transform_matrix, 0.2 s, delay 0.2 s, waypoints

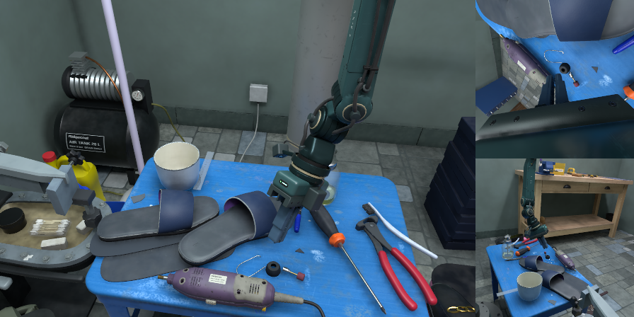R 440 -60 83, 41 -31 -86, -64 57 -51, 5. Camera 894 -66 624, -77 -12 -63, -15 99 0
matrix: -0.647 -0.645 0.407 0.440 -0.762 0.569 -0.310 -0.060 -0.032 -0.510 -0.859 0.083; gripper: 0.005

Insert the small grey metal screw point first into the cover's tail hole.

matrix: -0.764 -0.276 0.583 0.469 -0.404 0.910 -0.098 -0.070 -0.503 -0.310 -0.807 0.085; gripper: 0.006
